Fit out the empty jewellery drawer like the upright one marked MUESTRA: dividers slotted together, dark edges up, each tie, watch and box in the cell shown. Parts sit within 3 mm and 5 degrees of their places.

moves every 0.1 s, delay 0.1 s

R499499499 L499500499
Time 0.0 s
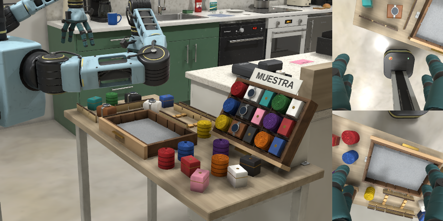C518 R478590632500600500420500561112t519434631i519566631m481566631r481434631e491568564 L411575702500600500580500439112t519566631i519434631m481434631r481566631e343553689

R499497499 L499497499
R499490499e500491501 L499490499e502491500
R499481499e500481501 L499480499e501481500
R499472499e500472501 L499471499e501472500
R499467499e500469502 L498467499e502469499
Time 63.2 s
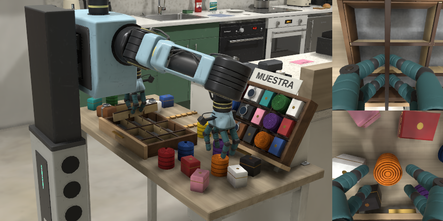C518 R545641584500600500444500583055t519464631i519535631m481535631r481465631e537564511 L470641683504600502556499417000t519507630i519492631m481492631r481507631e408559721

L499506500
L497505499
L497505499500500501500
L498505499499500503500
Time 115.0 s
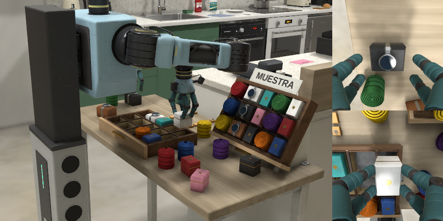C518 R517631645500600500556500417034t519476630i519526630m481526631r481476630e550564577 L461641770501600500556500417075t519545631i519454631m481454631r481545631e408558721

R499512499 L500510498501500501500
R498522499 L500517498
R499529499 L499521498
R499532499e496513504 L500520498
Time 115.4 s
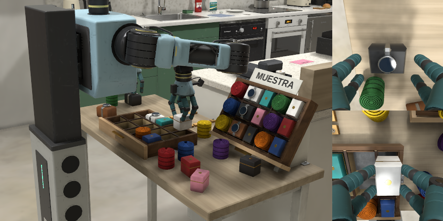C518 R516634645500600499557499418034t519476630i519526630m481526631r481476630e549566578 L461644769500600500556500417080t519548631i519452631m481452631r481548631e409558721

R500530498e496511504 L499516498500500500500
R500523498 L499509499
R500517498
R500510498
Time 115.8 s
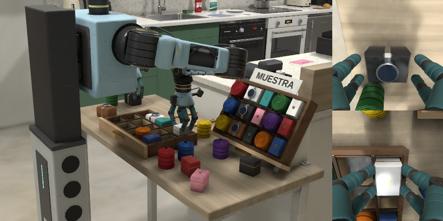C518 R516644645500600499557499418034t519476630i519526630m481526631r481476630e548569579 L461650769500600500557500418080t519548631i519452631m481452631r481548631e411560721

hold
R499501499
hold
hold
hold
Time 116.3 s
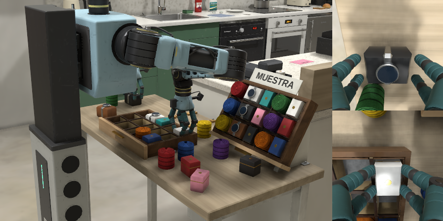C518 R516646645500600499557499418034t519476630i519526630m481526631r481476630e548570579 L461650769500600500556500417080t519548631i519452631m481452631r481548631e411561721

Rt500513496i500476491m500477491r500521493 Lt500494500i500505500m500505500r500495500
Rt500504499i500492498m500492498r500507498 Lr500490500
Rt500499500i500501500m500501500r500499500 Lt500494500i500505500m500505500r500496500
Rt500497500i500503500m500503500r500497500 Lt500494500i500505500m500505500r500496500
Ri500503500m500503500r500497500 Li500505500m500505500r500501500
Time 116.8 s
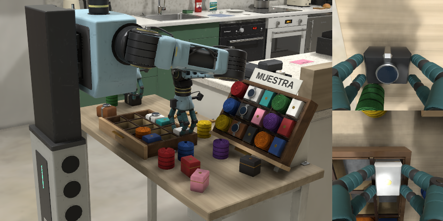C518 R516646645500600499557499418038t519474630i519528631m481528631r481474630e548570579 L461650769500600500556500417069t519542631i519457631m481457631r481542631e411561721

Lt500499500i500502500m500502500r500499500
Rt500499500 Lt500488499i500519498m500519498r500481498
Rt500498500r500499500 Lt500476496i500536493m500536493r500464492
R500498499r500498500 L500497498t500469493i500545487m500545487r500455486
R500491499t500498501r500498501 L500490498t500475495i500538490m500538490r500463490
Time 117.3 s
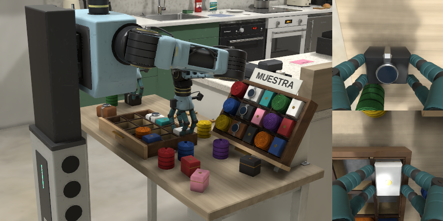C518 R516647645500600499557499418042t519472630i519530630m481530631r481472630e548571579 L461650770500600500556500417061t519538631i519461631m481461631r481538631e411561721

R501482498 L500480497t500482497i500528494m500528494r500473494
R504470492 L501466492t500488499i500519497m500519497r500482497
R510463484 L502455484t500492500i500513499m500513499r500488499
R520464470i500500501 L505452469t500495500i500509499m500509499r500492499
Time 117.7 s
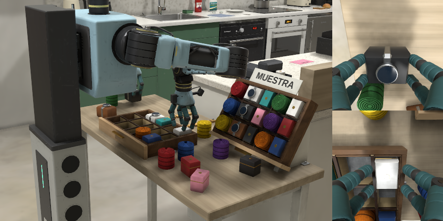C518 R517640644500600499557499418044t519470631i519530630m481530631r481470631e549568578 L461644769500600501556501417062t519538630i519460631m481460631r481538631e409559721

R531471458 L508457453t500496500i500507500m500507500r500494500
R539482447 L510470439t500494500i500509500m500509500r500491500
R543490442 L511481431t500491500i500514499m500514499r500486499
R544496440499500501500 L511491427t500487499i500520498m500520498r500481498
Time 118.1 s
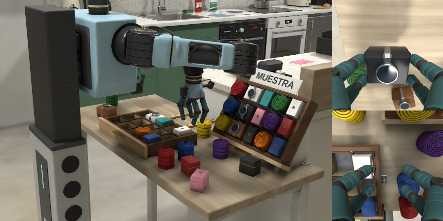C518 R527631631500600500557500418044t519470631i519530631m481530631r481470631e553562564 L464631754500600501556501417064t519539631i519459631m481459631r481540631e399555719

R544498439 L512496426t500485498i500523497m500523497r500478497
R544500440 L511498425t500486498i500522497m500522497r500480497
R543500440500500500500 L512499425t500488498i500520497m500520497r500482497
R539502445 L511499424t500490499i500517498m500517498r500485498
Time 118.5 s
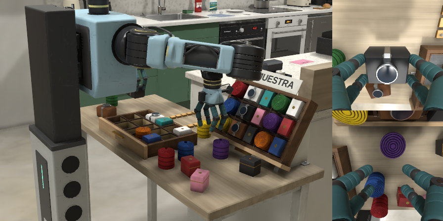C518 R539631614500600500557500418044t519470631i519530631m481530631r481470631e552560540 L467630734500600502556501417062t519538631i519460631m481460631r481539632e394556717

R534502452 L512500424t500492500i500514499m500514499r500487499
R526504464e488498474 L512500425t500493500i500512499m500512499r500489499e521496507
R518504475e491496481 L512500425i500511499m500511499r500490499e529493510
R510503486 L511500426t500491499i500514498m500514498r500487498
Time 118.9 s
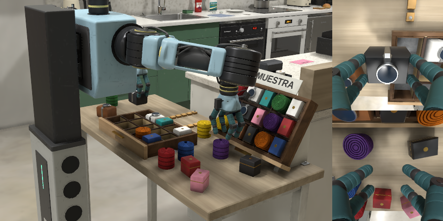C518 R552632597499600500557501418044t519470631i519530631m481530631r481470631e546559524 L471630706500600502556501417063t519539631i519460631m481460631r481539631e397556718

L510500428t500488499i500518498m500518498r500483498
L509501434t500487499i500519498m500519498r500481498
L508502442t500488499i500518498m500518498r500482498
L506503455t500489499i500517498m500517498r500484498
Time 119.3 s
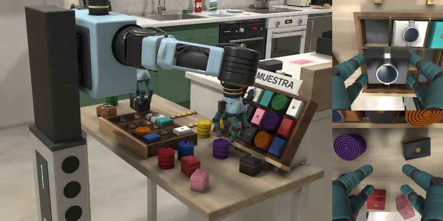C518 R553632595500600500557500418044t519470631i519530631m481530631r481470631e545558521 L475630684500600502557502418063t519539631i519460631m481460631r481539631e410554722

L504504468t500490499i500515498m500515498r500486498
L501503481t500491499i500514499m500514499r500487499
Lt500492499m500513499r500488499
L499500497499500499500i500513499
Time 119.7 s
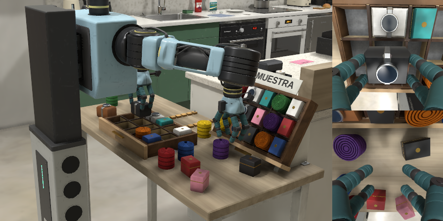C518 R554632595500600500557500418044t519470631i519530631m481530631r481470631e545558521 L476631674499600501556501417063t519539631i519460631m481460631r481539631e421555722

hold
Lt500491500i500514499m500514499r500487499
hold
hold
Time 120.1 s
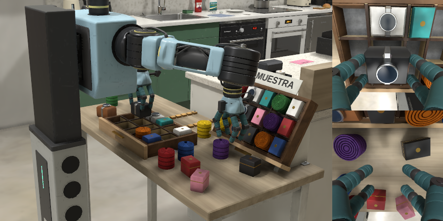C518 R553632595500600500557500418044t519470631i519530631m481530631r481470631e545558521 L476631674500600500557500417063t519539631i519460631m481460631r481539631e421555722

Lt500490499i500515498m500515498r500485498
R498500500 L499500500t500489499i500517498m500517498r500483498
Lt500488499
Lt500489499
Li500516498m500516498r500485498
Lt500490499
Li500515499m500515499
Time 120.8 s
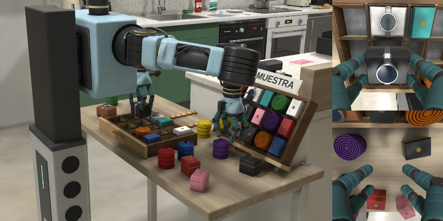C518 R553632595500600500557500418044t519470631i519530631m481530631r481470631e545558521 L476631674500600500556500417063t519539631i519460631m481460631r481539631e421555722

Lt500491499r500486499
L499503500500501500500i500514499m500514499r500487499
L498508500
L498517500501501500500
L498525500501501500500
L499529500
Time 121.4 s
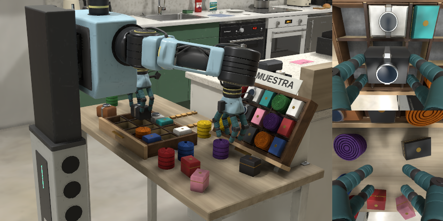C518 R553632595500600500557500418044t519470631i519530631m481530631r481470631e545558521 L476635674500600501556500417063t519539631i519460631m481460631r481539631e421556722

L499529499
L499525499
L499520499
R499499500 L499513500
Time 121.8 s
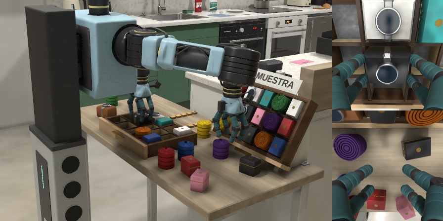C518 R553632595500600500557500418044t519470631i519530631m481530631r481470631e545558521 L476644674500600501555501417063t519539631i519460631m481460631r481539631e424560722

hold
L499502500
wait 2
Lt500495500i500507500m500507500r500493500
Lt500501500i500501500m500501500r500501500
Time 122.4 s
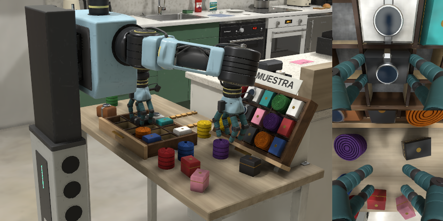C518 R553632595500600500557500418044t519470631i519530631m481530631r481470631e545558521 L476647674500600501555501417064t519539631i519459631m481459631r481539631e425562722

Lt500502500i500498500m500498500r500502500
Lt500504500i500496500m500496500r500504500
Lt500504500i500496500m500496500r500504500
hold
Li500499500m500499500
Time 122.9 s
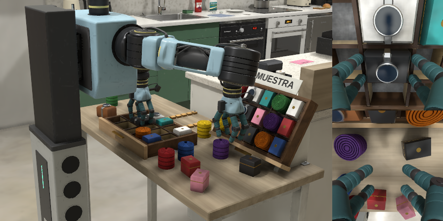C518 R553632595500600500557500418044t519470631i519530631m481530631r481470631e545558521 L476647674500600501555501417072t519544631i519455631m481456631r481544631e425562722

L499500500t500501500
L499496500
L499490500e499492501
L499484500
L499480500
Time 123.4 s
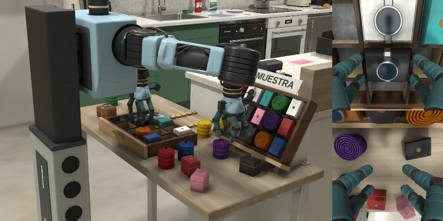C518 R553632595500600500557500418044t519470631i519530631m481530631r481470631e545558521 L476645674500600501555501417074t519545631i519455631m481455631r481545631e424561722

L499482499
hold
hold
hold
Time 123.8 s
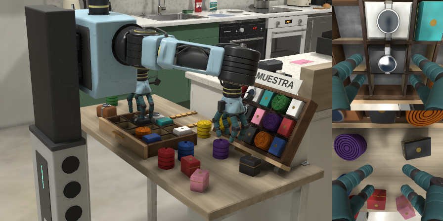C518 R553632595500600500557500418044t519470631i519530631m481530631r481470631e545558521 L476640674500600501555501417074t519545631i519455631m481455631r481545631e423558722

hold
L499499500
R499495499e500497500 L499495500e500496500
R499488499e500490500 L499488500e500489500
R499479500e500482500 L499480499e500481500
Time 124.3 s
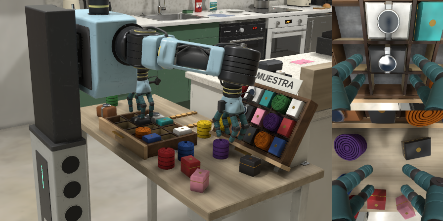C518 R553632595500600500557500418044t519470631i519530631m481530631r481470631e545558521 L476639674500600501555501417074t519545631i519455631m481455631r481545631e423558722

R499471500e500475501 L499472499e500474500
R499467500e500470500 L499467499e499470500
R499467499e500469500 L499466500e499469500
R499468500e500469501 L499468500e500469500
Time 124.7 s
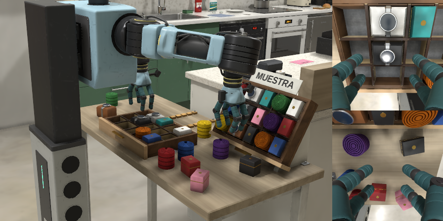C518 R553623595500600500557500418044t519470631i519530631m481530631r481470631e545551521 L476630674500600501555501417074t519545631i519455631m481455631r481545631e423550722

R499468500e500469501 L499469500e500469500
R499469500e501469501 L499469500e501469500
R499473499e500473501 L499474500e501473500
R499475499e500474501 L499475500e501474500
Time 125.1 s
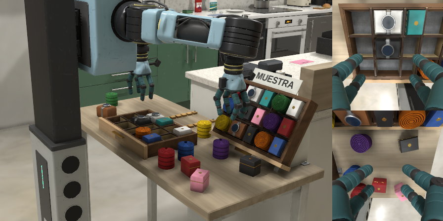C518 R553612595500600500557500418044t519470631i519530631m481530631r481470631e545541521 L476620674500600501555501417074t519545631i519455631m481455631r481545631e423540722

R499477500e501474502 L499477500e502474500
R499482500e501478502 L499482499e503479500
L499490499
hold
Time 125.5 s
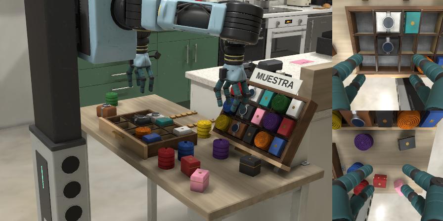C518 R553606595500600500557500418044t519470631i519530631m481530631r481470631e545532521 L476613674500600501555501417074t519545631i519455631m481455631r481545631e423532722

hold
hold
L504502492t500495500i500509500m500509500r500491500
L511505482i500510500
L522510467t500495500i500504500m500504500r500496500
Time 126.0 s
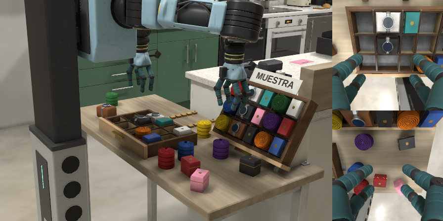C518 R553605595500600500557500418044t519470631i519530631m481530631r481470631e545531521 L476613674500600501555501417072t519544631i519456631m481456631r481544631e424531722

L531514455t500495500i500504500m500504500r500496500
L538517445t500497500i500504499m500504499r500496499
R500500499 L542519439t500488499i500520497m500520497r500480497
L543520435499500499500t500494500i500508499m500508499r500492499e571523459
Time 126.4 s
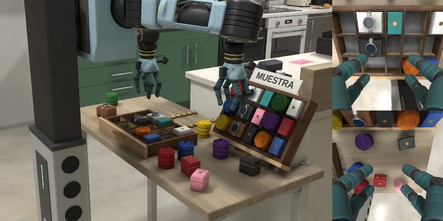C518 R553605595500600500557500418044t519470631i519530631m481530631r481470631e545531521 L485617662499600501555502417058t519538631i519463631m481463631r481537631e442535718

L543520434t499500500i500497500m500497500r500503500
L543520434t500504500i500491501m500491501
L543520435
L543521436499499498500
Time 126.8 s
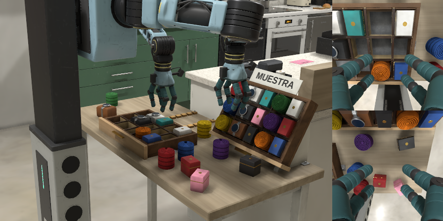C518 R553605595500600500557500418044t519470631i519530631m481530631r481470631e545531521 L497623643499600501555502417047t519533631i519470630m481470630r481530631e465543703

L542523438
L537526444
L530529454
L521527468499500498500
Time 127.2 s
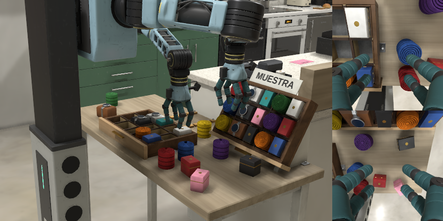C518 R553605595500600500557500418044t519470631i519530631m481530631r481470631e545531521 L513632620499600501556502417054t519535631i519465631m481465631r481535631e477551682

L512524482
L505516492
hold
L500502500499500499500
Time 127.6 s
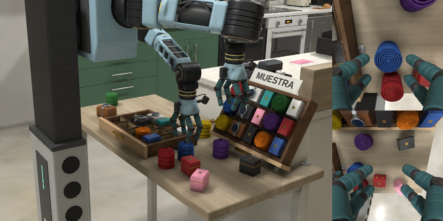C518 R553605595500600500557500418044t519470631i519530631m481530631r481470631e545531521 L518640612499600500556501417054t519535631i519465631m481465631r481535631e479556671

hold
hold
hold
hold
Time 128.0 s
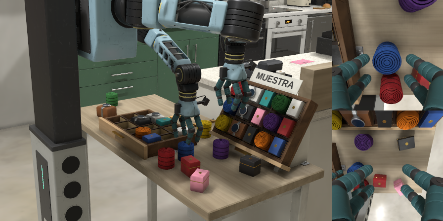C518 R553605595500600500557500418044t519470631i519530631m481530631r481470631e545531521 L519641611500600500556500417054t519535631i519465631m481465631r481535631e479557671

hold
L498499501
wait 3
L498508501
L498516501
L498521500
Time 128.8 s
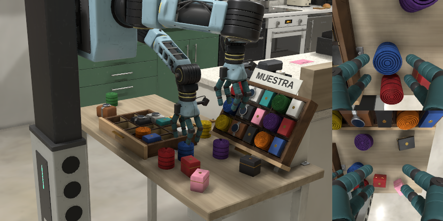C518 R553605595500600500557500418044t519470631i519530631m481530631r481470631e545531521 L519642612500600500556500417054t519535631i519465631m481465631r481535631e479557671

L498521500
L499514500
hold
hold
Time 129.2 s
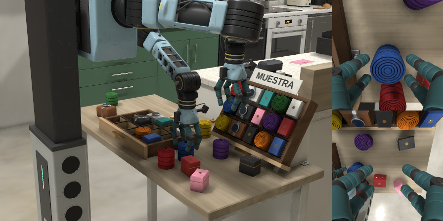C518 R553605595500600500557500418044t519470631i519530631m481530631r481470631e545531521 L518648612500600500556500417054t519535631i519465631m481465631r481535631e478560668

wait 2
Rt500496500i500504500m500504501r500497500 Lt500495500i500505500m500505500r500495500
hold
Lt500495500i500505500m500505500r500495500
Rm500502500 Lt500495500i500505500m500505500r500495500
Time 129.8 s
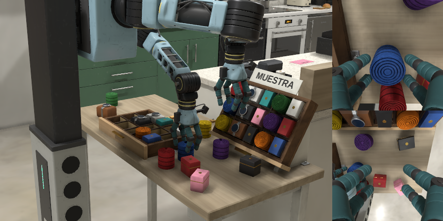C518 R553605595500600500557500418049t519468631i519532631m481532631r481468631e545531521 L519648612500600500556500417048t519532631i519468631m481468631r481533631e478560668

Lt500496500i500505500m500505500r500495500
Lt500499500i500501500m500502500r500499500
Lt500489498i500517496m500518496r500483496
Lt500478493i500533487m500533487r500467487
Lt500472489i500541480m500541480r500459480
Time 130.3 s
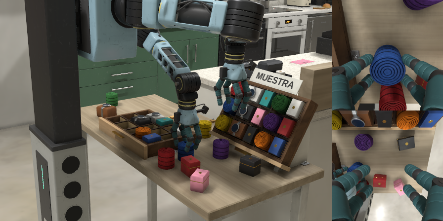C518 R553605595500600500557500418051t519466631i519534631m481534631r481467631e545531521 L519648612500600500556500417040t519528631i519472631m481472631r481529631e478560668

Lt499477491i500536484m500536484r500464484
R496501499500497500500 L498494500t499481493i500531487m500531487r500470488
R493504498500492500500 L498485501t499484495i500528489m500528489r500473490
R486510496500484500500 L496471505t499485496i500526491m500526491r500475492
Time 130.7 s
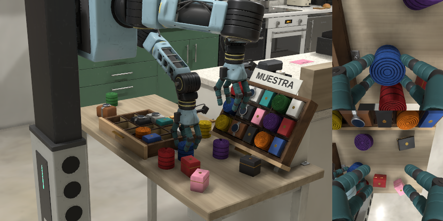C518 R553605595500600500557500418051t519466631i519534631m481534631r481467631e545531521 L518648612500600500556500417036t519526630i519474631m481473631r481526630e478560668

R479516494500475500500 L492457511t499486496i500525491m500525491r500476492
R473522492500467500500 L483451523i500524491m500524491
R469525490500461500500 L472455538501500500500i500524492m500524492r500477492
R466527489500459500500 L463467552i500523492
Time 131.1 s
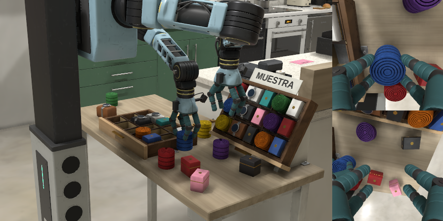C518 R549609593500600500571500430051t519466631i519534631m481534631r481467631e544532520 L517639614500600500556499417036t519526630i519474631m481473631r481527631e479554676

R466527489500458500500 L457480561
R465527489500457500500 L454491565
R466527488500457500500 L452496566
R466528489501457500500 L452499566
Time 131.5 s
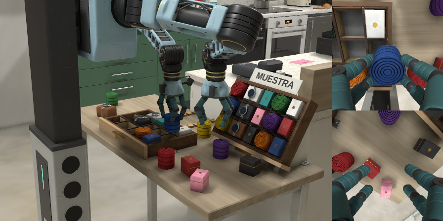C518 R538619589500600499597500475051t519466631i519534631m481534631r481467631e543535519 L505628633501600500556499417036t519526630i519473631m481473631r481527631e470547696

R466530488500458500500 L452500566
R468533489500460500500 L452500566e436480542
R471536490500464500500 L452500566e431479536
R477535492500472500500e505512514 L452500566e426480530
